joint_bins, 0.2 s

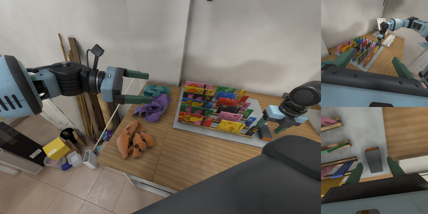R joints 109 105 -98 111 86 -75 41, 301 -580 48, 0 0 -100, -57 -82 0, 70. L joints 130 24 -110 92 10 37 -98, 489 -90 277, -20 -95 -23, -98 21 -1, 110. Torso joints 403. Base. Camera 190 -27 508, 64 -23 -73, -34 -94 0

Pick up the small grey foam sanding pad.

123 124 122 125 125 139 129 162 128 128 128 128 128 128 128 255 128 128 128 128
